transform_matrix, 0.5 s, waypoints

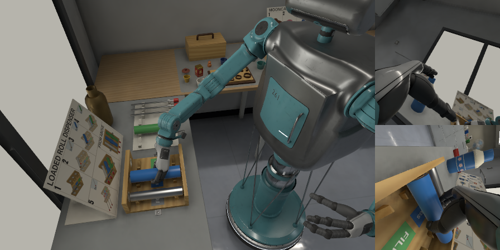R 599 -92 839, 46 -17 -87, 25 97 -5, 43, tips 15 18 124, 21 75 125, 4 77 125. L 268 320 1063, 61 -79 -7, -73 -53 -43, 96, tips 15 12 123, 21 -106 124, 4 -106 125. Base. Camera 650 472 1660, -24 -66 -71, -93 37 -4
right matrix: -0.855 0.248 0.455 0.599 0.193 0.967 -0.165 -0.092 -0.481 -0.054 -0.875 0.839; gripper: 0.043; thumb: 0.015 0.018 0.124; index: 0.021 0.075 0.125; middle: 0.004 0.077 0.125
left matrix: -0.297 -0.731 0.615 0.268 -0.312 -0.534 -0.786 0.320 0.902 -0.425 -0.069 1.063; gripper: 0.096; thumb: 0.015 0.012 0.123; index: 0.021 -0.106 0.124; middle: 0.004 -0.106 0.125
base: 0.000 0.000 0.000

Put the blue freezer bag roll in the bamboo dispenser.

right matrix: -0.854 0.248 0.457 0.598 0.192 0.967 -0.165 -0.092 -0.483 -0.053 -0.874 0.825; gripper: 0.045; thumb: 0.015 0.016 0.124; index: 0.021 0.077 0.125; middle: 0.004 0.078 0.125
left matrix: -0.298 -0.730 0.615 0.268 -0.312 -0.534 -0.786 0.320 0.902 -0.426 -0.069 1.063
